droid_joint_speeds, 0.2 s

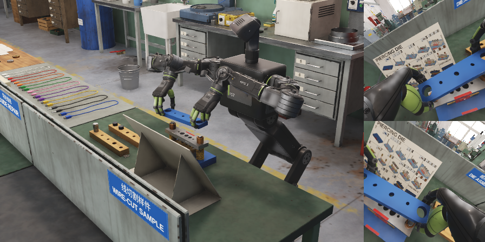R joints 96 45 -75 120 72 -83 72, 458 -100 202, -2 17 -98, 99 11 0, 50, tips 15 13 124, 23 78 125, 6 78 125, -10 42 56, -22 42 51. L joints 103 44 -80 125 72 -89 90, 436 99 205, 1 -18 -98, -100 -9 1, 50, tips 15 -14 125, 23 -79 126, 6 -79 125, -10 -42 56, -22 -42 51. Torso joints 365. Base. Camera 1504 1343 939, -56 -72 -41, -78 63 -3

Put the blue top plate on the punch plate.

[-0.02, 0.01, -0.03, 0.11, -0.09, -0.07, 0.22, 0.64, 0.000, 0.000, 0.000, 0.000, 0.000, 0.000, 0.000, 0.000, 0.000, 0.000, 0.000, 0.000, 0.000, 0.000, 0.000, -0.08, 0.05, -0.01, -0.02, -0.04, 0.11, -0.16, 0.64, 0.000, 0.000, 0.000, 0.000, 0.000, 0.000, 0.000, 0.000, 0.000, 0.000, 0.000, 0.000, 0.000, 0.000, 0.000, 0.000, 0.000, 0.000, 0.00]
